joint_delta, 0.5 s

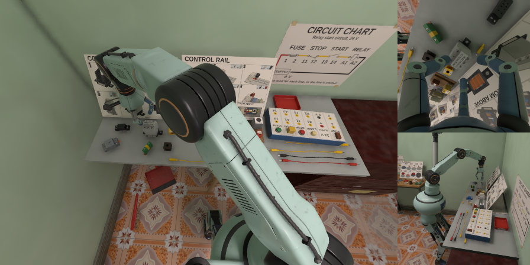R joints -48 48 58 -5 69 43, 427 480 138, 0 0 -100, 99 12 0, 58, tips 0 -37 146, 32 18 147, -32 18 147. Torso joints 288. Base. Camera 39 213 673, 51 2 -86, 4 -100 0

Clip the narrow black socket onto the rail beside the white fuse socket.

R500501499500501500501t500500500i499500500m500500500 B499579499
